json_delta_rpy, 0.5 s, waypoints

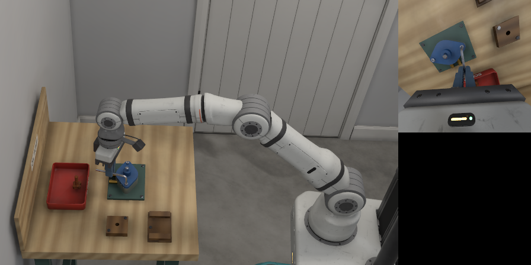R 743 34 81, 1 3 -100, 18 98 3, 5. Camera 493 1197 1427, 1 -71 -70, -99 -10 9

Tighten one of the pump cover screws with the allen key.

{"arm": {"position": {"x": -4.2, "y": -17.0, "z": -5.3}, "rotation": {"roll": -1.8, "pitch": 1.1, "yaw": -6.3}, "grip": 0.00}}
